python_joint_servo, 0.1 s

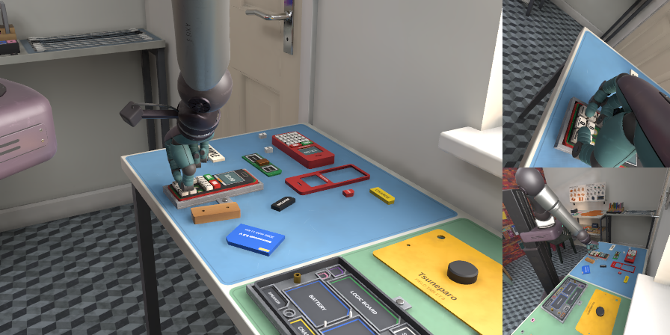R joints 66 63 38 120 17 10 -117, 390 -67 22, 0 0 -100, 57 82 0, 6, tips 18 31 106, 18 62 108, 6 43 71, -10 41 62, -22 39 57. Torso joints 746. Base. Camera -260 -647 450, 76 51 -41, 56 -83 0
arm.servo_j([1.159, 1.094, 0.664, 2.098, 0.304, 0.179, -2.042])
arm.gripper.move(0.006)
arm.move_thumb(0.018, 0.031, 0.106)
arm.move_index(0.018, 0.062, 0.108)
arm.move_middle(0.006, 0.043, 0.071)
arm.move_ring(-0.010, 0.041, 0.062)
arm.move_little(-0.022, 0.039, 0.057)
torso.move(0.746)
base.move(0.000, 0.000, 0.000)

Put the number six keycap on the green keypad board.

arm.servo_j([1.174, 1.025, 0.695, 2.123, 0.324, 0.212, -2.011])
arm.gripper.move(0.008)
arm.move_index(0.017, 0.064, 0.107)
arm.move_middle(0.006, 0.043, 0.074)
arm.move_ring(-0.010, 0.041, 0.064)
arm.move_little(-0.021, 0.039, 0.059)
